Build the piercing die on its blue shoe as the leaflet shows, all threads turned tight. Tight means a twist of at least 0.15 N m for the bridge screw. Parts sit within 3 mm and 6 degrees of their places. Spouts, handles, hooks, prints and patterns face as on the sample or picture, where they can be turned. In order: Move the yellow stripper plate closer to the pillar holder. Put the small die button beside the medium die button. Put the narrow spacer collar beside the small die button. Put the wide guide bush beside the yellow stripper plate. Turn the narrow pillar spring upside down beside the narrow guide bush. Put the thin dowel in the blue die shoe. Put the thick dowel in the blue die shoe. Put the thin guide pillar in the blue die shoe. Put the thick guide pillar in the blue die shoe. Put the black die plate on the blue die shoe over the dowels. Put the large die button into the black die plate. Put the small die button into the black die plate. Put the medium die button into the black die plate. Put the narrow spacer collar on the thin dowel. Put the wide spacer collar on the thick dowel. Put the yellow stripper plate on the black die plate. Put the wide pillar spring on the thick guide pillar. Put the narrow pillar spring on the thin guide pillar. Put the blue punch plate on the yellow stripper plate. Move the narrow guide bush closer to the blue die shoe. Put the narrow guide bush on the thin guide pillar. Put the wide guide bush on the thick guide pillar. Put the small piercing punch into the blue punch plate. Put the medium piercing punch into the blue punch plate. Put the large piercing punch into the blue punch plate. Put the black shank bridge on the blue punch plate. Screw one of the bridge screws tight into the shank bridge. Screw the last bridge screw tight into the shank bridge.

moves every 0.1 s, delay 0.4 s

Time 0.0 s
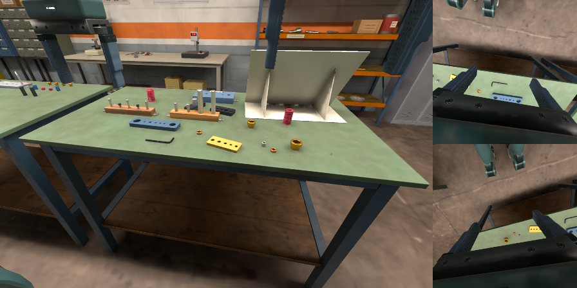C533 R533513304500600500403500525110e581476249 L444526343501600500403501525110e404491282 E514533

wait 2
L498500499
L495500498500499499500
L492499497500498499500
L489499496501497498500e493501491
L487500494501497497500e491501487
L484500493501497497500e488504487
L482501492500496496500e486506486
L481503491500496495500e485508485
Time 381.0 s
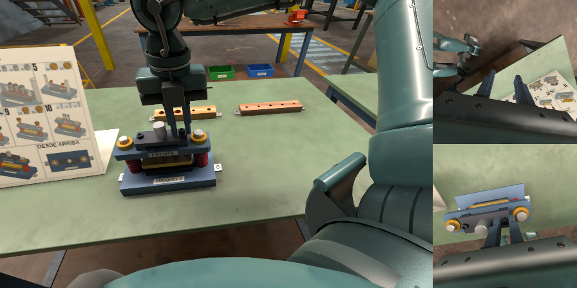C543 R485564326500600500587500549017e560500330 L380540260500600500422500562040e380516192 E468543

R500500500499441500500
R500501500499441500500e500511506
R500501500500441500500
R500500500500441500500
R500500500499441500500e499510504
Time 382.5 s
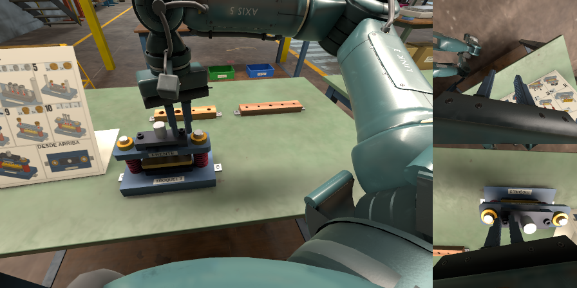C543 R485564326500600500418500442017e559518339 L380540260500600500422500562040e380516192 E468543

hold
hold
R500500500500500500483
hold
hold
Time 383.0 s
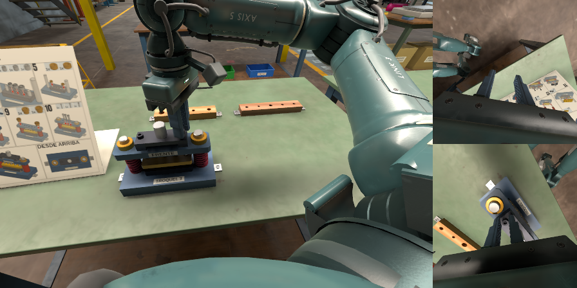C543 R485564326500600500470500405017e559521340 L380540260500600500422500562040e380516192 E468543

hold
R500500501500505500500e500494498
R500500501500525500500
R500500501501547500500
R500500501501557500500
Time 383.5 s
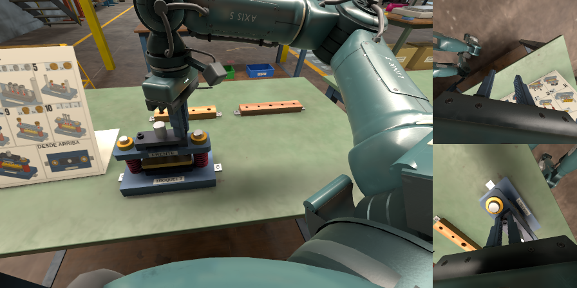C543 R485564326500600500470500405012e559521340 L380540260500600500422500562040e380516192 E468543

R500500501501558500500e501491497
R500500501501559500500
R500500501501559500500e501489496
R500500501501559500500
R500500501501559500500e501488495
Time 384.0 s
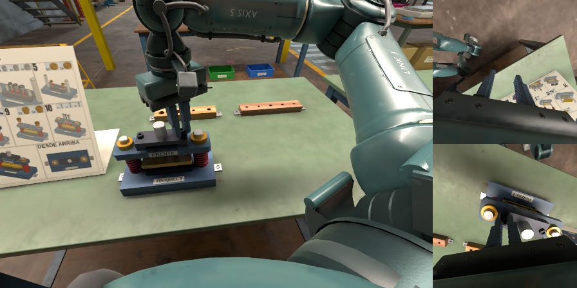C543 R485564326500600500410500456012e559517338 L380540260500600500422500562040e380516192 E468543

R500500501501559500500
R501500501501559500500
R501500501501559500500e501488495
R501500501501559500500
R501500500501558500500
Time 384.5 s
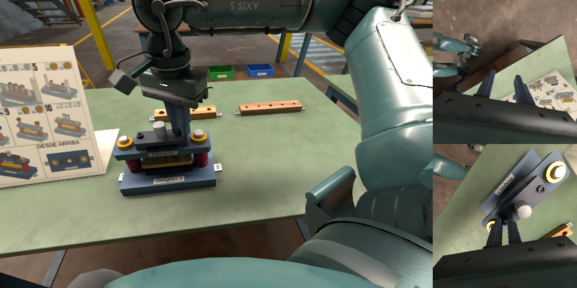C543 R485564326500600500421500561012e560511336 L380540260500600500422500562040e380516192 E468543

R501500500501558500500e500487493
R501500500501559500500
R501500500501559500500
R501500500500558500500e498485491
R500500500500558500500
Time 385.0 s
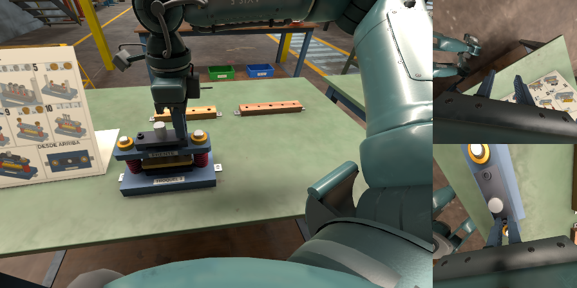C543 R485565326500600500519500598012e560506333 L380540260500600500422500562040e380516191 E468543

R500500500500558499500
R500500499500558500500
R500500499501558500500e497483488
R500500499500559500500
R500499499500559500500
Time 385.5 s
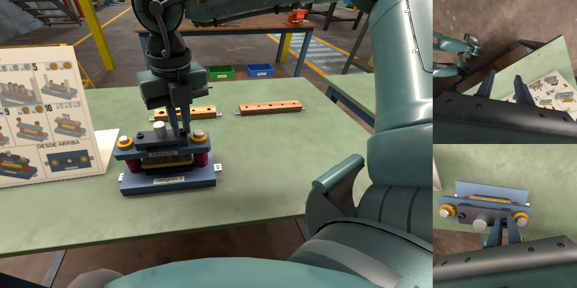C543 R485565326500600500597500526012e560499329 L380540260500600500422500562040e380516192 E468543

R500499499500554500510
R500499499500533500505
R499499499500511500500
R499500501500502500500
R500500501500496500500e499499499
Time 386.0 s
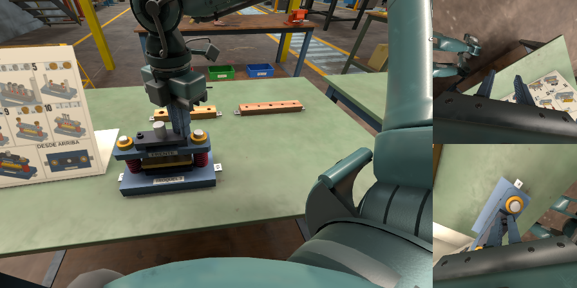C543 R485565326500600500568500426012e558490323 L380540260500600500422500562040e380516191 E468543

R501500500500475500500e501504504
R500500500500453500500
R500501500500443500500
R500501500500441500500
R501500500500441499500
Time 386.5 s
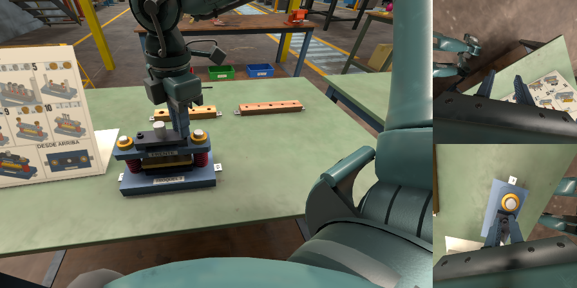C543 R485564326500600500572500430017e558490323 L380540260500600500422500562040e380516192 E468543

R501500500500441499500e501513508
R500500501499441500500
R500500501499441500500
R500500500500442500500e501512507
R500501500500441500500
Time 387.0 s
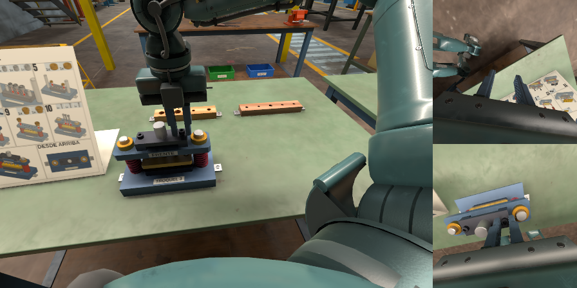C543 R485564326500600500594500533017e560499329 L380540260500600500422500562040e380516191 E468543

R500500500500441500500
R500500500500441500500e500510505
R500500500500441499500
R500500500499441499500
R500501500499442500500e500510505
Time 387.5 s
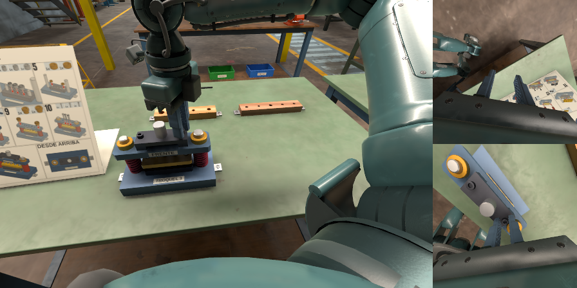C543 R485564326500600500511500599017e560507334 L380540260500600500422500562040e380516192 E468543

R500501500500442500500
R500500500500441500500
R500500500499441499500e499510504
R500500500499441499500
R500500500500441500500
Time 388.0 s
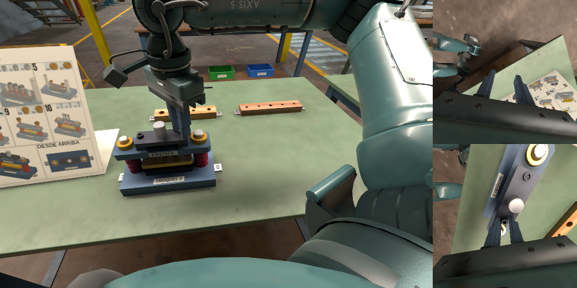C543 R485565326500600500416500554017e560512336 L380540260500600500422500562040e380516191 E468543

R500500500500441500500e500508503
R500500500499441500500
R500500500499441499500
R500501500500445499500e498507502
R500500500500466500500
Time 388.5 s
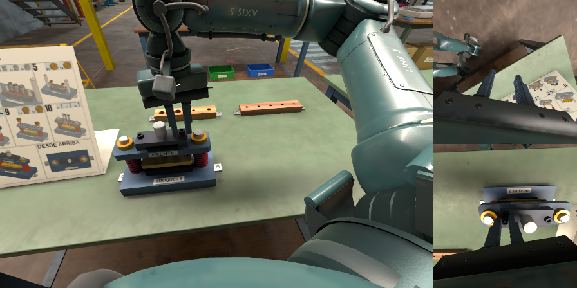C543 R485565326500600500415500447017e559518339 L380540260500600500422500562040e380516191 E468543

hold
R500500500500499500500
R500501500500500500500
hold
R500500500500500500483
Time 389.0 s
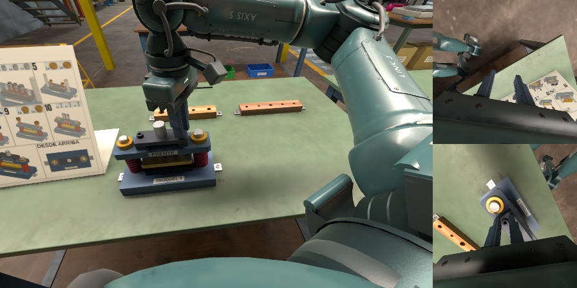C543 R485564326500600500474500404017e559520339 L380540260500600500422500562040e380516192 E468543

hold
hold
hold
R500500501500504500500
R500500501500525500500
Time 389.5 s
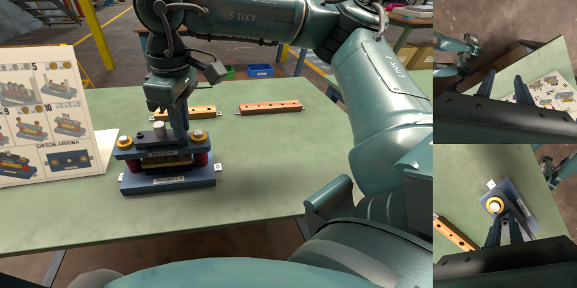C543 R485564326500600500474500403013e559521340 L380540260500600500422500562040e380516192 E468543

R500500501501547500500e501492498
R500500501501557500500
R500500501501560500500e502491497
R500500501501560500500
R500500501501559500500e502489496
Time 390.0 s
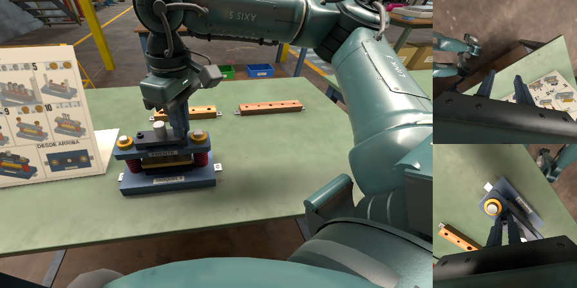C543 R485565326500600500441500419012e559519339 L380540260500600500422500562040e380516192 E468543

R500500501501560500500
R500500501501560500500
R500500501501559500500e501488495
R501500501501559500500
R501499501501559500500
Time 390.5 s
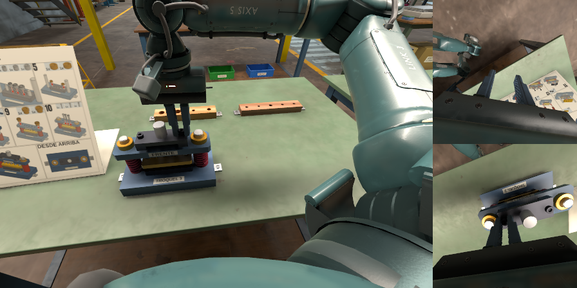C543 R485565326500600500402500517012e560515337 L380540260500600500422500562040e380516192 E468543

R501499501501559500500e500487494
R501499501501559500500
R501499500501559500500
R501499500501559499500e499486493
R501499500501559499500
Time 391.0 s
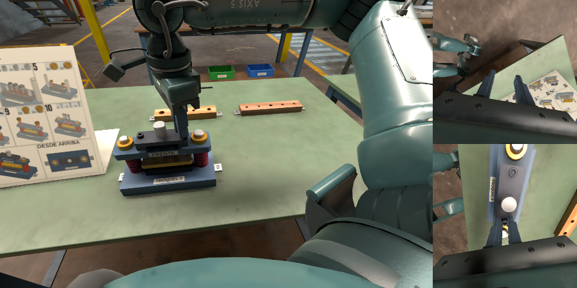C543 R485565326500600499473500596012e560509335 L380540260500600500422500562040e380516192 E468543

R501499500501559500500e499485491
R501499500501559500500
R500499500500559500500
R500499499500559500500e497484490
R500499499500559500500
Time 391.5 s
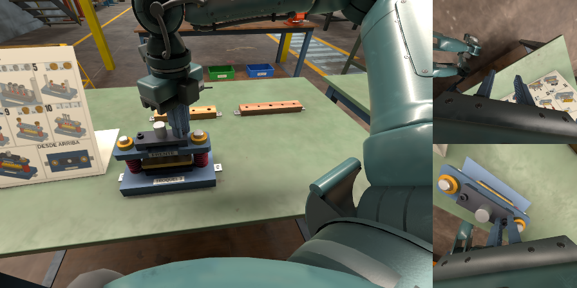C543 R485565326500600500575500566012e560502331 L380540260500600500422500562040e380516191 E468543

R500499499500559500500
R500499499500558500500e496484487
R500499499500554500510
R500499499500534500505
R500499500500512499500
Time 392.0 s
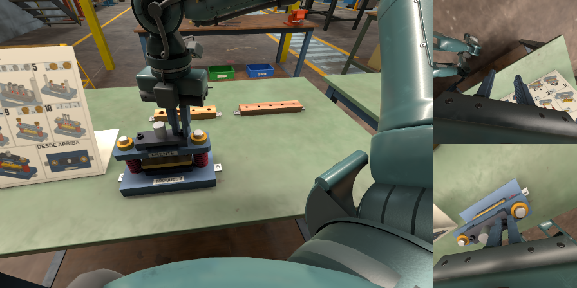C543 R485565326500600500587500451012e559494326 L380540260500600500422500562040e380516191 E468543

hold
R500501500500496500500
R500500500500475500500
R500500500500453500500
R500501501500443500500
